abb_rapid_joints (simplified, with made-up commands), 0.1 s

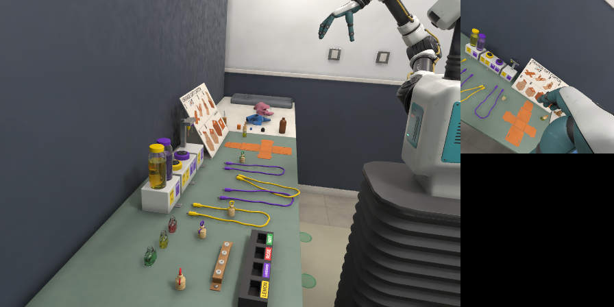R joints 53 116 98 120 -95 9, 266 -501 543, 3 7 -100, 100 3 4, 96, tips 15 -12 123, 21 106 124, 4 106 125, -13 107 122, -28 104 102. Torso joints 299. Base. Camera 432 929 573, 15 -92 -37, -98 -18 5
MoveAbsJ [52.7,115.6,98.4,120.5,-95.4,9.0], v10, fine, tool0;
g_MoveTo 96.0;
Set_thumb [14.9,-12.0,123.1];
Set_index [21.1,105.6,124.2];
Set_middle [3.9,106.3,125.3];
Set_ring [-12.6,106.7,121.6];
Set_little [-28.1,104.4,102.2];
Set_torso [299.1];
Set_base [0.0,0.0,0.0];

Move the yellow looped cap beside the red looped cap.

MoveAbsJ [50.3,109.3,95.3,118.5,-92.0,8.5], v300, fine, tool0;
